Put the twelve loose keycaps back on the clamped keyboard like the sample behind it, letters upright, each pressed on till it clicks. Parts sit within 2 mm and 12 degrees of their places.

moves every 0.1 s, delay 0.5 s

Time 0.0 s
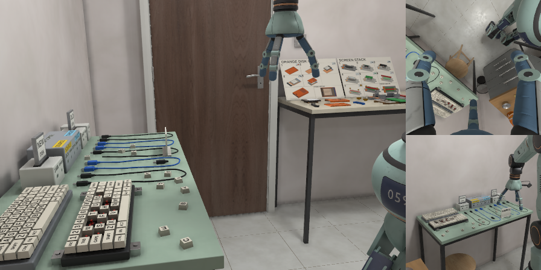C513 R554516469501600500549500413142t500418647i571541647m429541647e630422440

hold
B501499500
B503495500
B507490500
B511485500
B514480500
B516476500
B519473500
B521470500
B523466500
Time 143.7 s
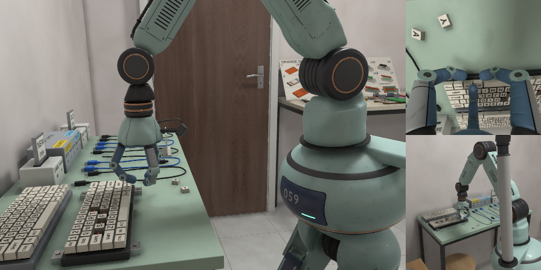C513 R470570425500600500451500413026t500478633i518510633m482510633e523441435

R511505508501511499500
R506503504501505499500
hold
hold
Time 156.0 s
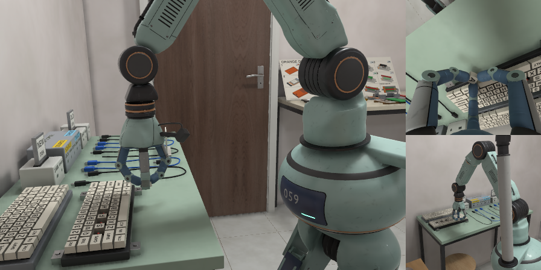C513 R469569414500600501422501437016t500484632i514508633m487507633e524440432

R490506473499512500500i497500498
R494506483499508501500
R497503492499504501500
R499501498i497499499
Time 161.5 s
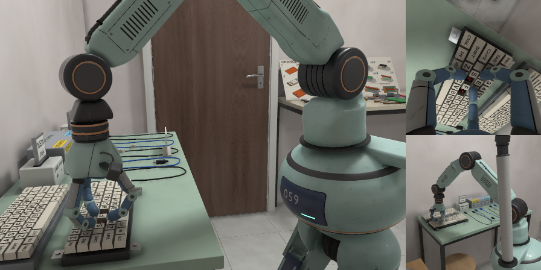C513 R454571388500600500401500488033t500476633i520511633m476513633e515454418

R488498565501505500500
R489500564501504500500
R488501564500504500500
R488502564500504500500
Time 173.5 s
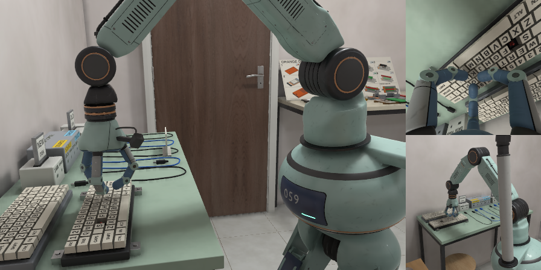C513 R451569415500600500415500448022t500480633i516509633m484509632e514450430

R492499563501484500500
R493500563501484501500
R493502563501483501500
R493503562501483500500
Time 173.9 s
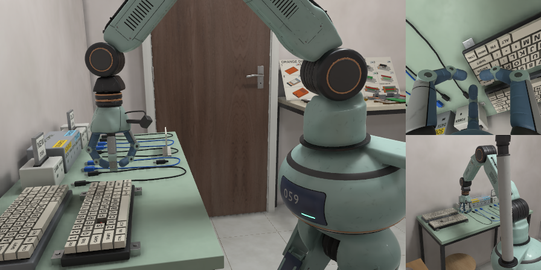C513 R448567442500600499429499429026t500479633i518510633m481510633e514447442

R493504563501484500500
R492505563501484501500
R493506563501484501500
R493507562501484500500
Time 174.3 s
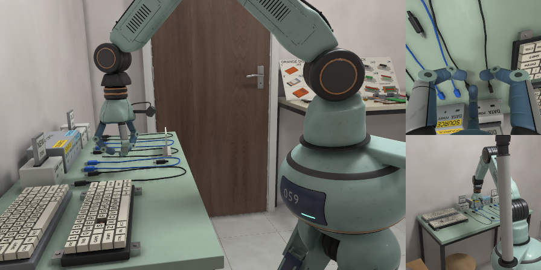C513 R446566470500600499449499414026t500479633i518511633m481510633e512448454

R493508562501484500500
R492510562501484500500
R493511560501484501500
R494510552501486501500
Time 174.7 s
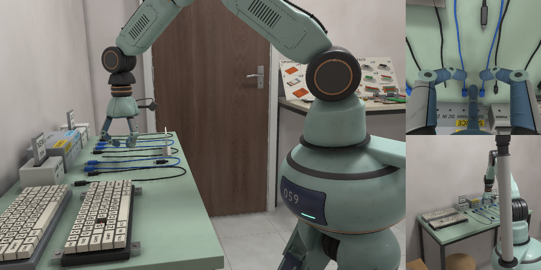C513 R443568497500600499471499404026t500479633i518511633m481510633e508454467

R495508542501489501500
R497506529501492500500
R498504518501495500500
R499502508
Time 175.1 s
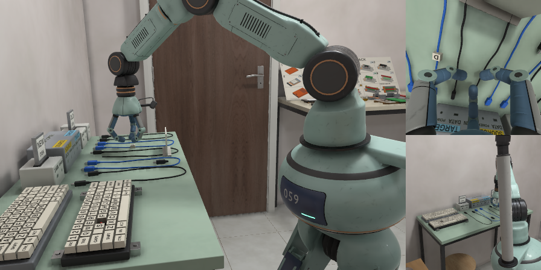C513 R441572524501600499495499400026t500479633i518511633m481510633e505465482

hold
R500500500
hold
hold
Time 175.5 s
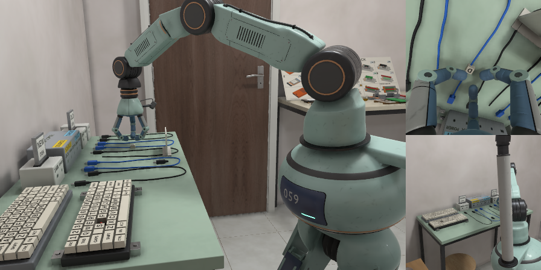C513 R440575540501600499510499401026t500479633i518511633m481510633e503476493

R500505500
R500510499
R500513499
R500511499
R500508499
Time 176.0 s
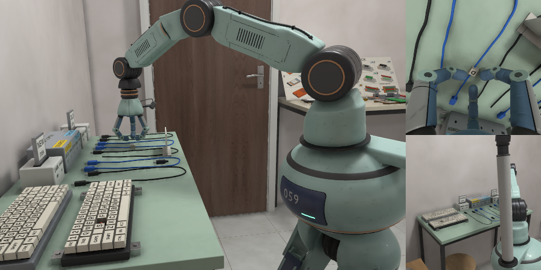C513 R439575541500600500511500401026t500479633i518511633m481510633e503477494

R500506500t500506500i495497500m505498500
R500504500
R500502500t500506500m505497500
Rt500504500i495497500m505497500
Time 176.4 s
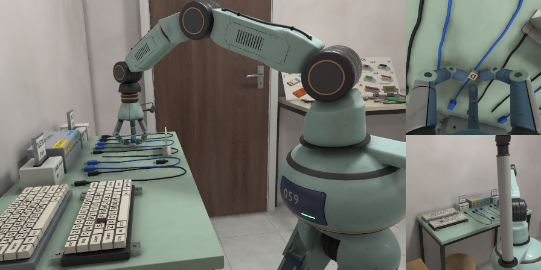C513 R439579541500600500511500401026t500479633i518511633m481510633e503479495

Rt500500499i498499499m501499499
Rt500501498i496498497m503498497
hold
hold
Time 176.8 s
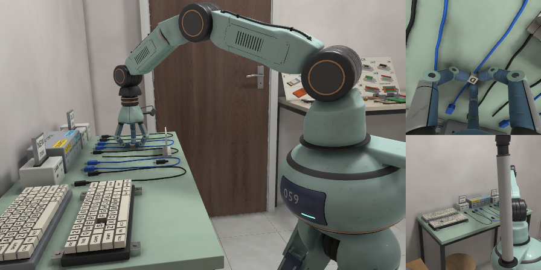C513 R439581541500600500511500401018t500484633i514508633m485509633e502481495

hold
R500499500
R500497500
R500494500
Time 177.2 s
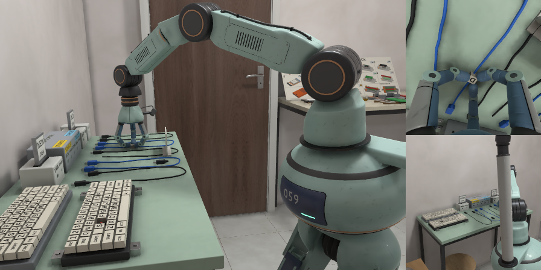C513 R439581541500600500511500401015t500484632i513508633m486508633e502480495

R500492500
R500490500
R500489500
R500491500
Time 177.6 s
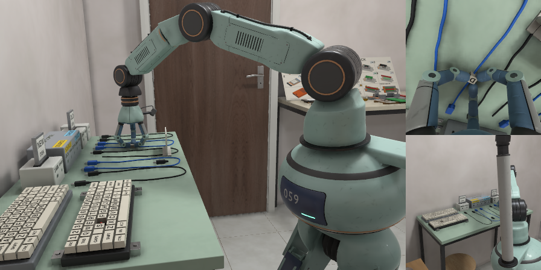C513 R439581541500600500511500401015t500484632i513507633m486508633e502480495

R500494500
hold
hold
hold
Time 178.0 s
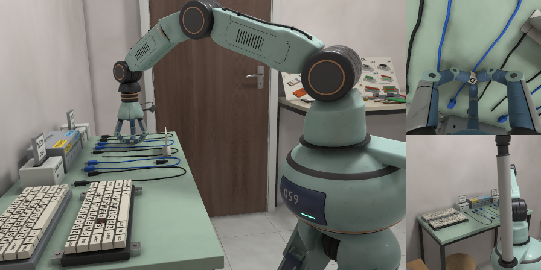C513 R439577541500600500511500401015t500484632i513507633m486508633e503479494

R501498492
R502496481
R504493466500499500500
R506491453
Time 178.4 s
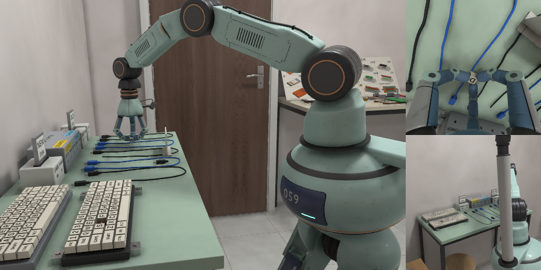C513 R439575541500600500511500401015t500484632i513507633m486508633e503477494

R507489442
R507489437500499500500
R508490436
R508491437499499500500
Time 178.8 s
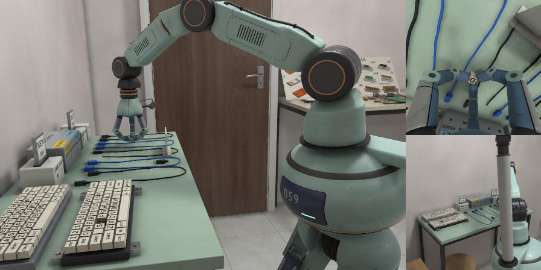C513 R440574536500600500511500401015t500484632i513507633m486508633e503474492

R507493438
R507494436499499499500
R508495436
R508495436499499500500
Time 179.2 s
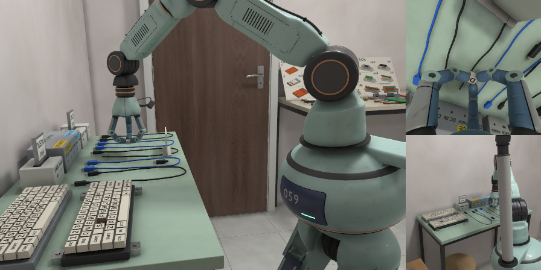C513 R442570510500600501513501401015t500484632i513507633m486508633e506461478

R508497437499499500500i497498498m504500498
R508498436
R508499436499499499500
R508500437499498499500
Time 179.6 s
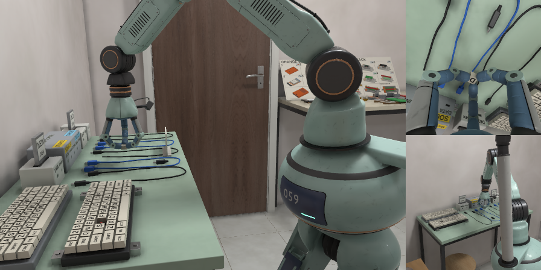C513 R445567483500600500514500401015t500484632i513507633m486508633e510451463

R508501437
R508502436499499500500
R508503436t500501500m503499499
R507504436500499500500
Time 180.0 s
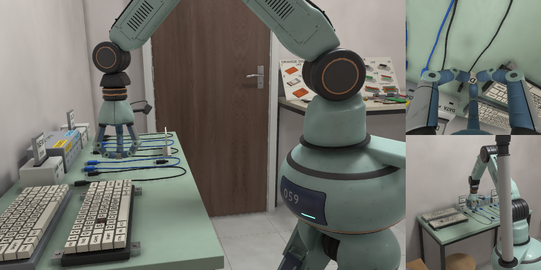C513 R448566455500600500515500401015t500484632i513507633m486508632e513447450

R507506437
R508506439499499500500
R507507447
R505506457499499500500
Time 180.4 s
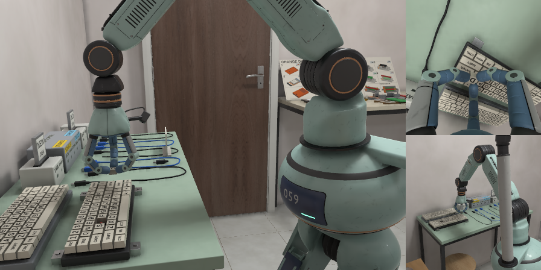C513 R451566427500600500517500401015t500484632i513507633m486509632e515446438

R504505470
R502504481
R501503492t500501499m502498498
hold
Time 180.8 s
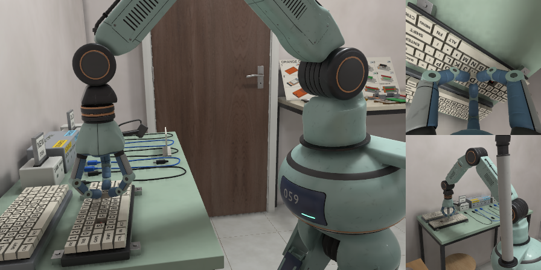C513 R453569401500600501518501402016t500484632i513507633m486509633e515450426

hold
hold
hold
R500503500500501500500
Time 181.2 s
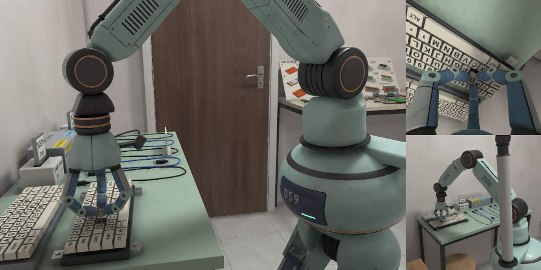C513 R454571389500600500519500402016t500484632i513507633m486509633e515453419

R499506499500502500500
R499508499
R500507500
R500506500
R500504500t500501500i498499498m502499499
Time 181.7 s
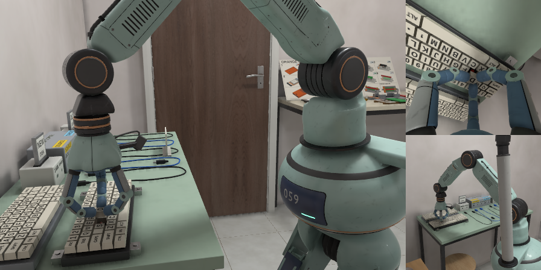C513 R454571389500600500519500402016t500484632i513507633m486508632e515453419

Rt500501500i499500500m501500500
Rt500499500i501501500m499501500
Rt500497500i502501500m498501500
Ri502501500
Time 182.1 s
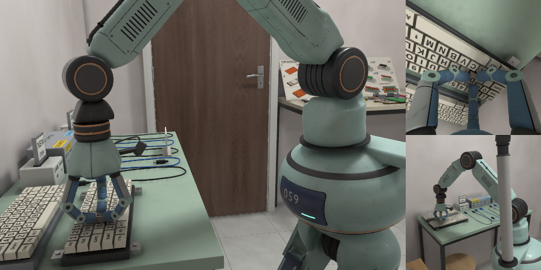C513 R454574389500600500517500401016t500484632i513507633m486508632e514455418

hold
Ri502501500
hold
hold
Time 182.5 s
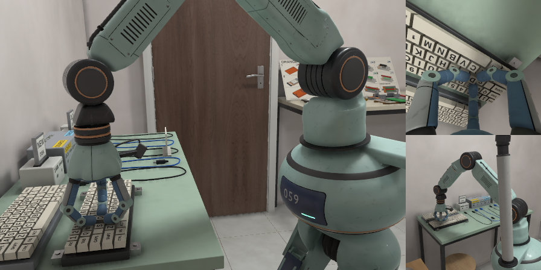C513 R454575389500600500517500401016t500484633i514507633m485508633e513455418

hold
R500498501t500505500i495498500m505498500
R499496502
Rt500505500i495498500
Rt500504500i495497500m505497500
Rt500504500i496497500m504497500
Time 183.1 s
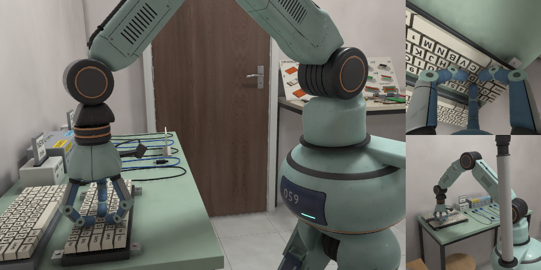C513 R454575389500600500517500401021t500481632i516509633m484509633e513455418

Rt500504500i495497500m504497500
Rt500504500i495497500m505497500
R500502500t500505500i495497500m505498500
R500505500t500505500
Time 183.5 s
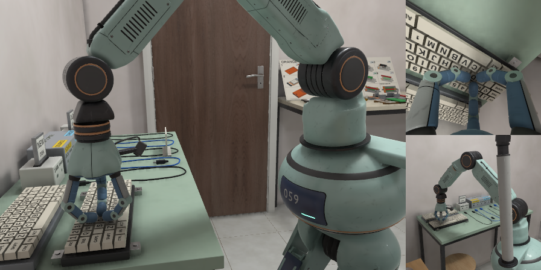C513 R454574389500600500517500401011t500486632i512507633m488507633e514455418

R500507500t500501499i497498498m503499498
R500511500t500503498i495497497m505497497
R500514500t500506496i490495493m510495493
R500516500t500514490i480489483m519490483
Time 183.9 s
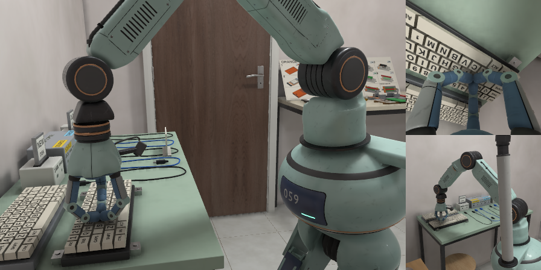C513 R454574389500600500517500401001t500491633i507504634m493504633e514455418

R500518501t500520484i473485472m527486472
R501518501t500520484i473485472m527485472
R501517501i474485473
hold
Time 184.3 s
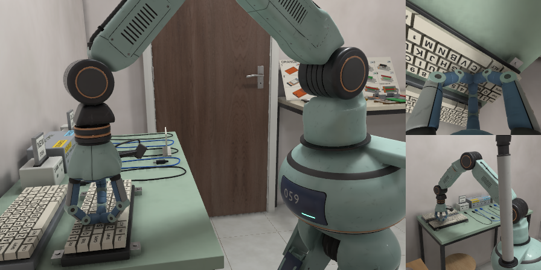C513 R454575389499600500517500401000t500492632i507503633m493503633e513456418

hold
R501509501t500516488i477487478m523487478
R502499502t500501500i494497497m506497497
R508482504t500478508i519511508m482511508
R515462508t500470509i529516509m472517509
R523450512
R529449516t500486502
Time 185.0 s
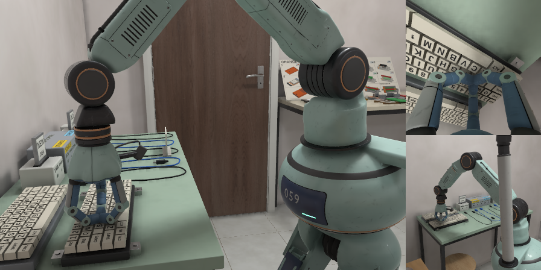C513 R454575389499600499517499401000t500494630i505503631m494503631e513456418

R532451517i506504501
R532453517t500498500
R529460515
R525468513
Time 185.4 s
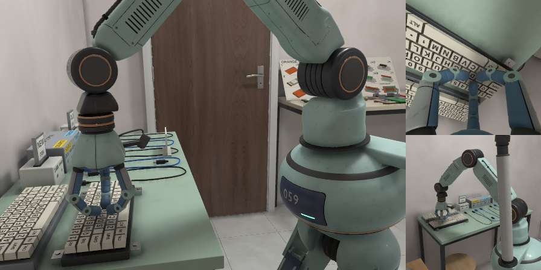C513 R457567391500600500517500401027t500477638i518510637m482510638e518450420

R517479510
R511486506t500498501
R505494503
hold
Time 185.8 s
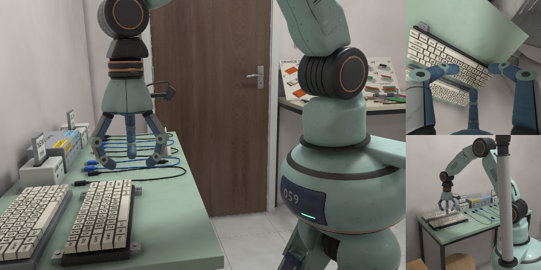C513 R470546397499600500517500401060t500463640i533519641m467520641e535434429

R500500500
hold
hold
hold
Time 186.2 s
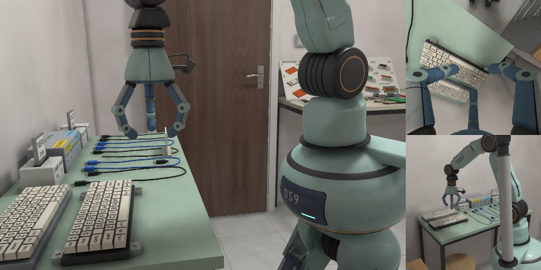C513 R478536401499600500517500401061t500462640i533519641m467520641e545428434

hold
hold
hold
hold
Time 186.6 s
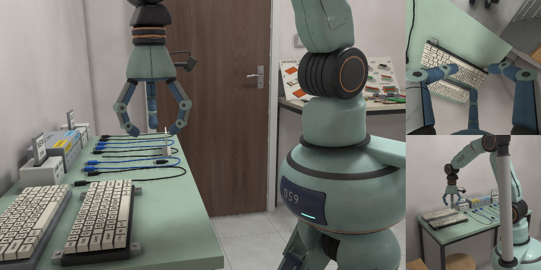C513 R479535402500600500517500401062t500461641i533519641m467520641e546428435

hold
hold
hold
hold
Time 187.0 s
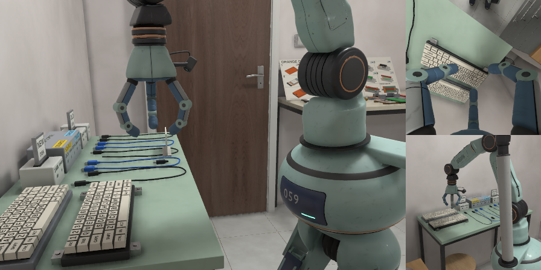C513 R479535402500600500517500401062t500461641i533519641m467520641e546428435

done
